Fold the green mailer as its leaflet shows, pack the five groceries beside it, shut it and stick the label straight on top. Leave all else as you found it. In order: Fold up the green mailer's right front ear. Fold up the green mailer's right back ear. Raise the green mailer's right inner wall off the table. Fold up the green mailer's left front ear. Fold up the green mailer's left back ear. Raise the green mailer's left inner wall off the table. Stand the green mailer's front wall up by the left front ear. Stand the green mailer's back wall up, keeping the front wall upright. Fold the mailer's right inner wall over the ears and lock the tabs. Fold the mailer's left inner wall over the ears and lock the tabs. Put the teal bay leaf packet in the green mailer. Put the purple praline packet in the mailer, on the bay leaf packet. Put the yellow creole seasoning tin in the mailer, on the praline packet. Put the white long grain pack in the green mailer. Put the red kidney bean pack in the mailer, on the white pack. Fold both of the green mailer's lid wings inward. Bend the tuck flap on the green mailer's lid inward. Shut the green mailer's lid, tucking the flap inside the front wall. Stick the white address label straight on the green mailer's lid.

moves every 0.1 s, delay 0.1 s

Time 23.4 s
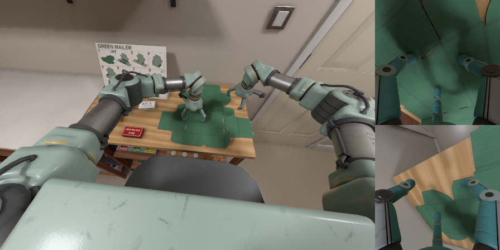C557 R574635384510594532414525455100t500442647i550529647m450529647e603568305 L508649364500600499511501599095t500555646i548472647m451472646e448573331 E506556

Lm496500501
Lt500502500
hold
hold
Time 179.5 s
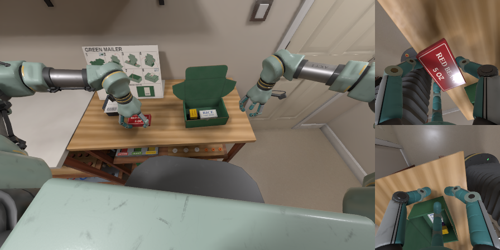C557 R576621351500600500430500428033t500476646i521512647m479512646e617547296 L444623336500600500494500600067t500548647i533480646m467479646e382546308 E506557

L569498519
L568499519
L568498519501499499500
L568498519
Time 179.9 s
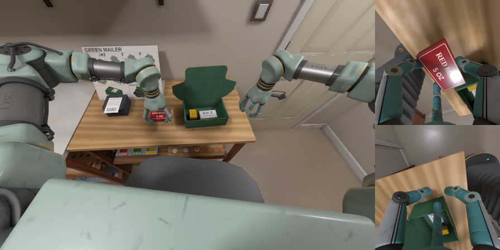C557 R576622351500600500430500428033t500476646i521512647m479512646e617547295 L468623343500600499494501600067t500548647i533480646m467479646e403547323 E506556

L568498519501498499500
L568498520
L568498520
L568498520501499500500
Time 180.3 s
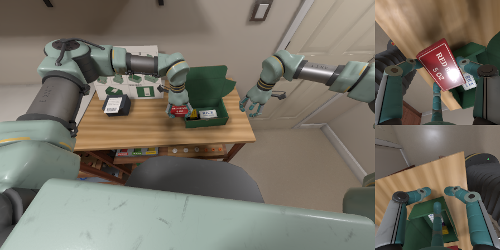C557 R575622351500600500430500428033t500476646i521512647m479512646e617547295 L492623350500600499492501600067t500548647i533480646m467479646e426549331 E506556

L567499519
L567501519
L563507518501499499500
L547525514
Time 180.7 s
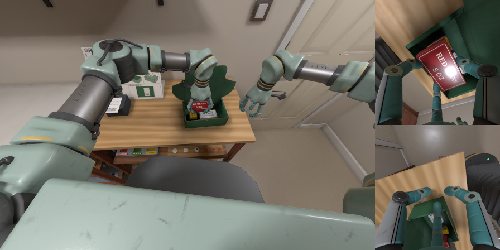C557 R575622351500600500430500428033t500476646i521512647m479512646e616547295 L516624357499600499491501600067t500548647i533480646m467479646e452550333 E506556

L527544508
L509546503
L500535501
L497520500
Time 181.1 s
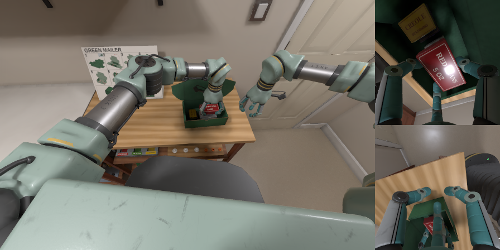C557 R575622351500600500430500429033t500476646i521512647m479512646e616547295 L529636361500600499490501600067t500548647i533480646m467479646e468560330 E506556

L498511499
L499505498500500500500
hold
hold
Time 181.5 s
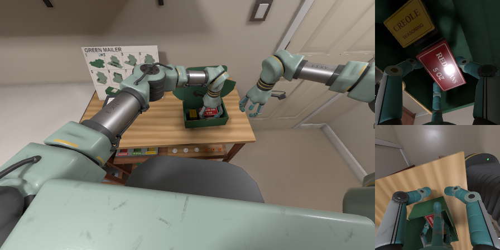C557 R575622351500600500430500428033t500476646i521512647m479512646e616547295 L530642362500600500490500600067t500548647i533480646m467479646e469564329 E506556

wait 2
Lt500490499i498505499m503506499
Lt500501500i500500501m501500500
Lt500501500i501499500m499499500
Lt500502500i503499500m497499500
L498499499t500503500i504499500m496499500
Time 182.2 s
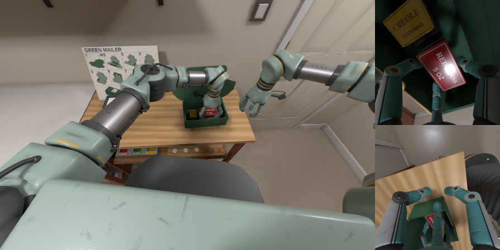C557 R575622351500600500430500428033t500476646i521512647m479512646e616547295 L530642362500600500490500600070t500550647i533479647m467478646e469564329 E506556

Lt500506500i511495500m489495500
Lt500505500i510496500m489496500
Lt500501500m492497500
Lt500496500
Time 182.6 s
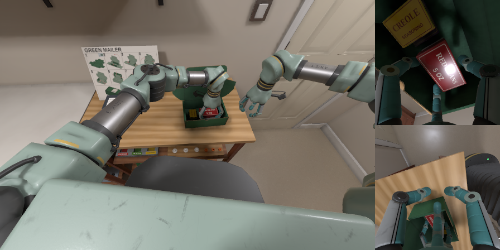C557 R575622351500600500430500428033t500476646i521512647m479512646e616547295 L530642362500600500490500600086t500555647i541475647m458475646e469564329 E506556

Lm499500500
hold
hold
L499485498
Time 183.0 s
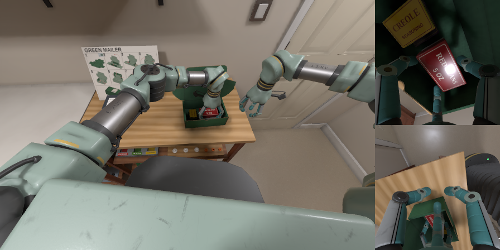C557 R575622351500600500430500428033t500476646i521512647m479512646e616547295 L530642362500600500490500600087t500552647i544474646m455474646e469564329 E506556

L499462498
L498446488
L495448470
L493463450
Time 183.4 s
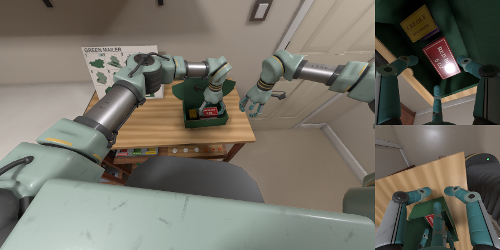C557 R575622351500600500430500428033t500476646i521512647m479512646e616547295 L529630360500600500490500600087t500552647i544474646m455474646e467557330 E506556

L491480438
L492492444
L495498464
hold
